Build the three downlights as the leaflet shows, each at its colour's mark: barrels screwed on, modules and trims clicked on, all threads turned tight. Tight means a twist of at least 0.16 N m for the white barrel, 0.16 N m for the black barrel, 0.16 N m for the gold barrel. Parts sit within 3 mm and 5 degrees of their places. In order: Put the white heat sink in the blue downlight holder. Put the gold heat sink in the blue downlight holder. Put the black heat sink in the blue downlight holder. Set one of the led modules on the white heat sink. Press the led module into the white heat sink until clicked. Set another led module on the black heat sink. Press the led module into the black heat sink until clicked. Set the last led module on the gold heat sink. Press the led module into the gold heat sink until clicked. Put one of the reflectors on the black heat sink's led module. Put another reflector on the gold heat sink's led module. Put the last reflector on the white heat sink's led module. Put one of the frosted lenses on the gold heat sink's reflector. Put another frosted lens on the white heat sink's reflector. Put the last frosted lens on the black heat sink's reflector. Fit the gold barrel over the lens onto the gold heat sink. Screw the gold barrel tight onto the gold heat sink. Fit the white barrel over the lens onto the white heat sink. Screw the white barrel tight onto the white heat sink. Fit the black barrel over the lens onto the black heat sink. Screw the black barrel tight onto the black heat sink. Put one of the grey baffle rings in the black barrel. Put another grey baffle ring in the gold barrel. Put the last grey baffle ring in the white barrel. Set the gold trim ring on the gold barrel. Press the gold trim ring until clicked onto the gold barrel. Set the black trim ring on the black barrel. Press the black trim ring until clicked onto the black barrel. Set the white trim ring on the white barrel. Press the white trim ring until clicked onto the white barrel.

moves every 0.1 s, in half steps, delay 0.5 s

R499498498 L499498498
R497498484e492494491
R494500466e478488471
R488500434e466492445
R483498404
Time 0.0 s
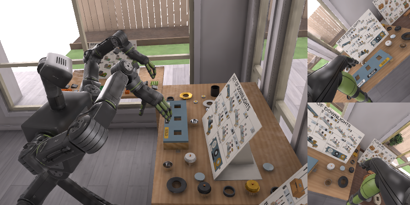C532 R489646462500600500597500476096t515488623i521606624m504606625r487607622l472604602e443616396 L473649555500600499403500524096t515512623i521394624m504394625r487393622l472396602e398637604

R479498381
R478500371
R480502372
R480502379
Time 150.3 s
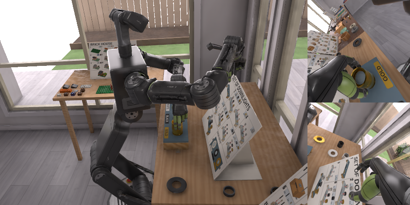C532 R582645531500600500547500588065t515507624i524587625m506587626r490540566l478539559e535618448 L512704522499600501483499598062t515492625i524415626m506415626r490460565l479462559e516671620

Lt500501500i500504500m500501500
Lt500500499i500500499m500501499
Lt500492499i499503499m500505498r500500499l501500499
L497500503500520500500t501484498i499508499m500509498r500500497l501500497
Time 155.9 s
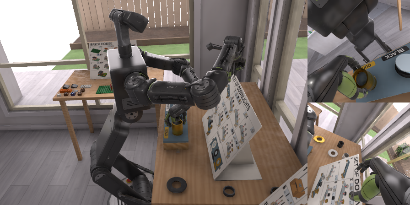C532 R582645531500600500547500588065t515507624i524587625m506587626r490540566l478539559e535618448 L512705522500600500596499527062t515492625i523415625m505416625r490460560l478460555e525657601

L498500501497400497500r500500502l501500501e461584523
L500500503497396497500r500500502e462584499
L500498503500390497500r500500502l500500501
L498496501500392497500t500496500i501505500m500505500
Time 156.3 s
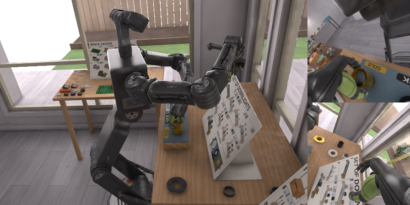C532 R582645531500600500547500588065t515507624i524587625m506587626r490540566l478539559e535618448 L512705522500600501547499588063t515492625i523415625m506415625r490460563l478460558e523657618

L497496500499406496500
L498498501499428496500t500496500i500505500m500505500
L497498503500460497500t500496500i499500500m500505500
Lt500499500i500501500m500501500
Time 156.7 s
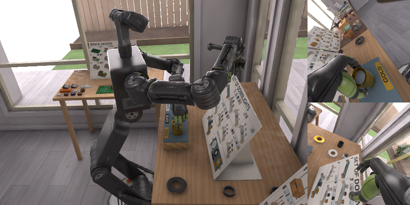C532 R582645531500600500547500588065t515507624i524587625m506587626r490540566l478539559e535618448 L512705522499600500475499597062t515492625i523415625m506415625r490460565l479460559e516672619

Lt501492499i500505500m500504499r500500499l501500499
Lt501485498i499509499m500507498r500500497l501500497
Lt501481497i499511499m500510498
Li499511499r500500497
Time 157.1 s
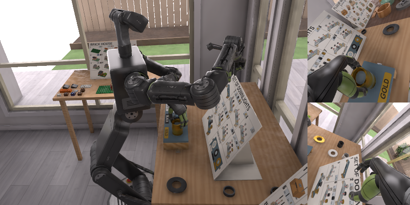C532 R582645531500600500547500588065t515507624i524587625m506587626r490540566l478539559e535618448 L512704522500600499423500564055t515489625i524419625m506419625r490460566l478461560e513680609

Lt501480497i499513499m500512498r500500497l500500498
Ll500500498
L497500503r500500497l500500498
Lm500511498r500500497l500499498
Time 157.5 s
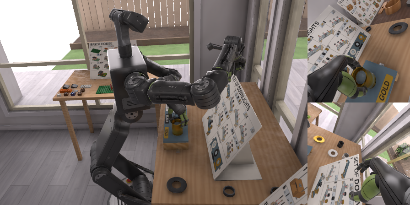C532 R582645531500600500547500588065t515507624i524587625m506587626r490540566l478539559e535618448 L512704522500600500422500563052t515486624i524419625m506420625r490460564l479460558e513680608

hold
Lr500499498l500499498
L497500503501518502500
L497500503501546502500
L497500503501574502500r499499499l500499498
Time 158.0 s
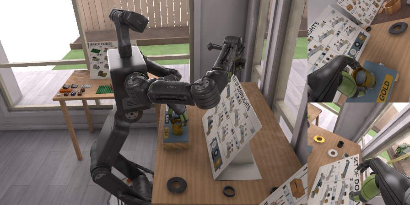C532 R582645531500600500547500588065t515507624i524587625m506587626r490540566l478539559e535618448 L512704522500600500422500563051t515486624i524420626m506421625r491460560l479460555e513680609

L497500503501598502500
L496500501500606503500e525432547
L496500501500602503500r500499499
L494498502500598503500
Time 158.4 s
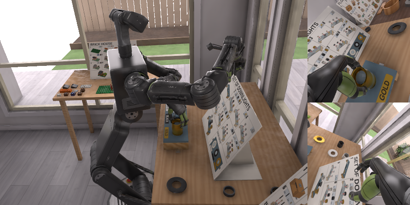C532 R582645531500600500547500588065t515507624i524587625m506587626r490540566l478539559e535618448 L512704522500600500429500570051t515486624i524420626m506421625r491459558l478459552e514678612

L494498502500596503500
L494498502500596503500
L495498504500602503500
L495498504500610503500e519482418
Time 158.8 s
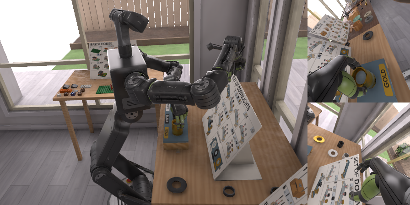C532 R582645531500600500547500588065t515507624i524587625m506587626r490540566l478539559e535618448 L512705522501600501489499599051t515486624i524420626m506421625r490458557l478458551e519665621

L496498501501614502500
L496498501500612500500t502483498i499510499m500509498r500499500
L496496501500598500500t501493499i499504499m500504499e502480408
L494496502501576502500t499500500i500499500m500499500r500501500
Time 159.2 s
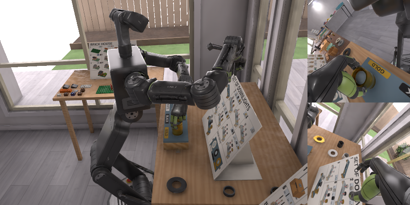C532 R582645531500600500547500588065t515507624i524587625m506587626r490540566l478539559e535618448 L512705522500600500557500582051t514486624i524420626m506421625r490458556l478458551e523660613

L494496502500526500500t499502500i500497500m500496500r500501500
L497496503500468500500t499503500i500494500m500494500
L500500503500424497500t500503500m500494500r500501503l500501503e502510567
L500500503500400497500t501502500r500501504
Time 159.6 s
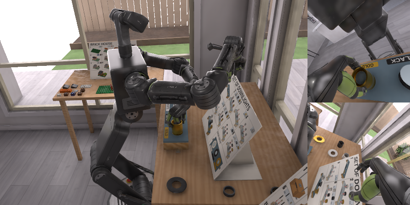C532 R582645531500600500547500588065t515507624i524587625m506587626r490540566l478539559e535618448 L512705522500600500599500515051t515487625i524421626m506421625r490457556l478458551e525656593

L500500503499388498500t502501500m500499500r500503505l501502506
L500500500499386498500t501500500r500501506l500501503e489508594
L500498500499392498500
L500498500497398497500r500499503l500500502e485504563
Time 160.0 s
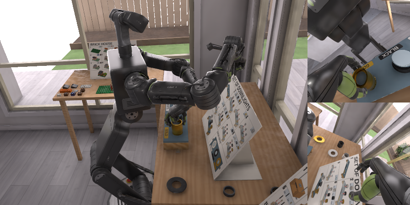C532 R582645531500600500547500588065t515507624i524587625m506587626r490540566l478539559e535618448 L512705522500600500599500511060t513491624i524417626m506417625r490458556l478458551e525657596

L497498500497402497500r500500502e471550543
L497500503499400498500e459586520
L500500503499396498500r500500501l500500502e462582499
L501498502499390496500
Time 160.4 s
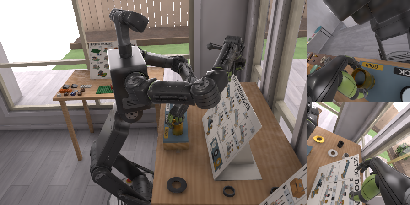C532 R582645531500600500547500588065t515507624i524587625m506587626r490540566l478539559e535618448 L512705522500600501561499579063t515492624i524415625m506415625r490461563l478460556e523658615

L500496500499392496500t500495500i500505500m500505500l501501502
L497496500499408496500
L497498503500440497500t500495500i500505500m500505500
L498498501502498499500t500496500i499500500m500505500
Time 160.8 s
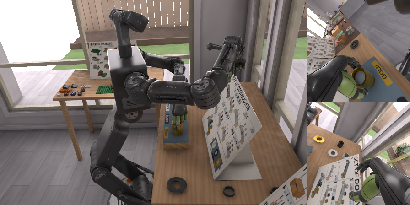C532 R582645531500600500547500588065t515507624i524587625m506587626r490540566l478539559e535618448 L512705522499600501492499600063t515492624i524415625m506415625r490460566l478460558e516671620

L498498501502552499500t500496500m500500499
L498498504501588502500i500503500m500502500l500500499
L497498503501606502500t500489499i500507500m500505499r500500498l500500498
L496498498498608501500t500483497i499512499m500511498r500500497l501500497e530428532
